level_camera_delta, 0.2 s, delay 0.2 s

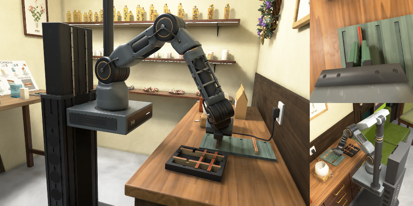R 270 297 867, 24 68 69, 95 0 -32, 7. Base. Camera 1156, 1 20 98, 100 -3 0

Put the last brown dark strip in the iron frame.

R497466496498509501493
